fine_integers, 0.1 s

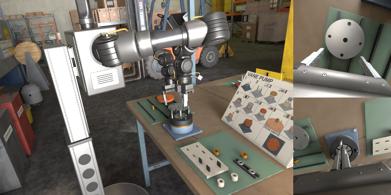R 423 -219 142, 0 0 -100, -11 -99 0, 3. L 525 44 41, -2 -24 -97, -100 10 0, 110. Base. Camera -148 -1005 575, 39 85 -37, 89 -45 -11
42294,-21870,14234,31362,-1657,15,274,52512,4401,4059,19829,-21838,2472,11000,0,0,0

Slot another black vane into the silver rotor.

42330,-21883,12312,31364,-1661,34,0,52538,4415,4039,19827,-21834,2468,11000,9,-1,1
